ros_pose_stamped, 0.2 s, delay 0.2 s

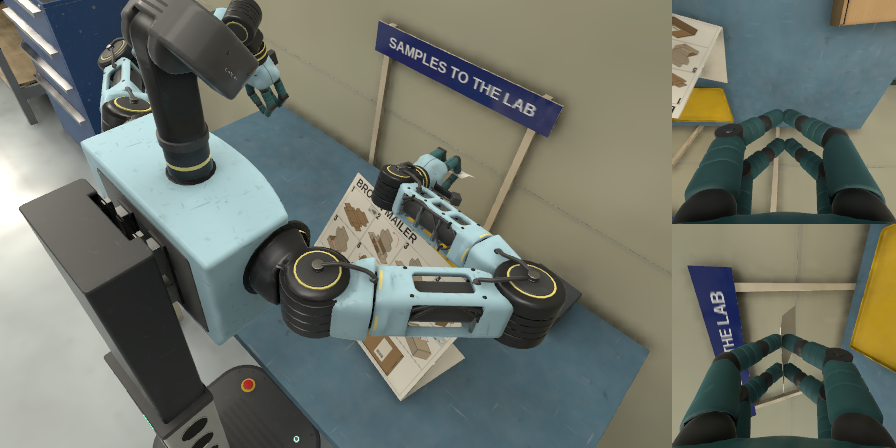R 561 -149 336, 94 0 -34, -34 0 -94, 0, tips 18 -8 129, 19 5 128, -19 5 128, -19 -7 129. L 404 253 365, 27 0 -96, 0 100 0, 0, tips 19 6 130, 19 -7 130, -19 -6 130, -19 8 130. Base. Camera -168 -467 956, 52 44 -73, 70 -71 6
right_pose: {position: {x: 0.5610, y: -0.1486, z: 0.3362}, orientation: {x: -0.579, y: 0.579, z: -0.406, w: 0.406}}
right_gripper: {position: 0.0000}
right_thumb: {thumb_x: 0.0184, thumb_y: -0.0084, thumb_z: 0.1285}
right_index: {index_x: 0.0186, index_y: 0.0046, index_z: 0.1280}
right_middle: {middle_x: -0.0186, middle_y: 0.0053, middle_z: 0.1284}
right_ring: {ring_x: -0.0186, ring_y: -0.0066, ring_z: 0.1290}
left_pose: {position: {x: 0.4041, y: 0.2532, z: 0.3647}, orientation: {x: 0.001, y: 0.990, z: 0.001, w: 0.139}}
left_gripper: {position: 0.0000}
left_thumb: {thumb_x: 0.0186, thumb_y: 0.0058, thumb_z: 0.1303}
left_index: {index_x: 0.0186, index_y: -0.0074, index_z: 0.1301}
left_middle: {middle_x: -0.0186, middle_y: -0.0056, middle_z: 0.1303}
left_ring: {ring_x: -0.0186, ring_y: 0.0075, ring_z: 0.1304}
base: {forward: 0.0000, left: 0.0000, turn_left: 0.000}

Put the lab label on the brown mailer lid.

right_pose: {position: {x: 0.5609, y: -0.1476, z: 0.3364}, orientation: {x: -0.580, y: 0.578, z: -0.407, w: 0.405}}
right_thumb: {thumb_x: 0.0184, thumb_y: -0.0052, thumb_z: 0.1273}
right_index: {index_x: 0.0186, index_y: 0.0000, index_z: 0.1259}
right_middle: {middle_x: -0.0186, middle_y: -0.0029, middle_z: 0.1243}
right_ring: {ring_x: -0.0186, ring_y: 0.0053, ring_z: 0.1230}
left_pose: {position: {x: 0.4040, y: 0.2541, z: 0.3645}, orientation: {x: 0.001, y: 0.990, z: 0.002, w: 0.139}}
left_thumb: {thumb_x: 0.0186, thumb_y: 0.0045, thumb_z: 0.1299}
left_index: {index_x: 0.0186, index_y: -0.0044, index_z: 0.1291}
left_middle: {middle_x: -0.0186, middle_y: -0.0024, middle_z: 0.1288}
left_ring: {ring_x: -0.0186, ring_y: 0.0043, ring_z: 0.1290}
base: {forward: -0.0520, left: 0.1069, turn_left: 0.018}
